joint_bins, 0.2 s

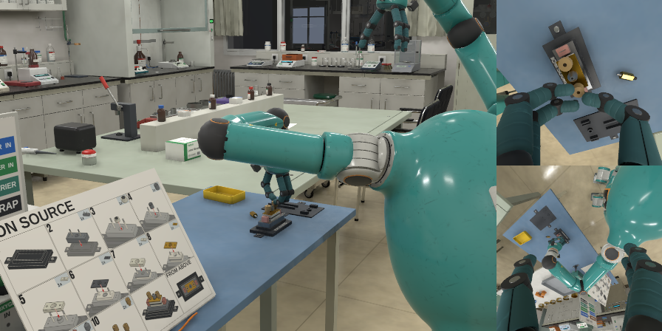R joints 163 35 -51 68 132 -115 -91, 283 64 507, -3 26 -97, -99 -14 -1, 126, tips 0 -75 146, 12 74 147, -12 74 147. L joints 85 95 -50 126 -81 88 68, 412 303 68, 0 0 -100, 98 22 0, 6, tips 0 12 129, 12 -14 131, -12 -7 128. Torso joints 368. Base. Camera -1019 911 567, 91 -33 -24, -35 -94 -1

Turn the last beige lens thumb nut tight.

128 128 128 128 128 128 128 255 128 128 128 128 128 128 128 128 128 126 129 130 130 128 128 45 0 128 127 127 128 128 128 128 128 128 128 128 128 128
